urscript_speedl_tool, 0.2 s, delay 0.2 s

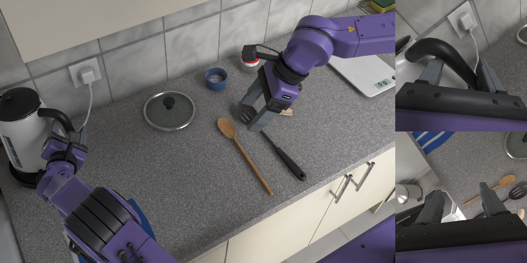R 119 672 580, -44 90 -4, -9 0 100, 66. L -327 832 671, -11 18 98, 78 62 -3, 60. Camera 992, 0 79 62, 100 0 0

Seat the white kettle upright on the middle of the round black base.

speedl(in_tool([0.000, 0.000, 0.000, 0.00, 0.00, 0.00]), a=5) # right
rq_move(75) # right
speedl(in_tool([-0.012, -0.014, -0.037, -0.11, 0.12, -0.03]), a=5) # left
rq_move(110) # left
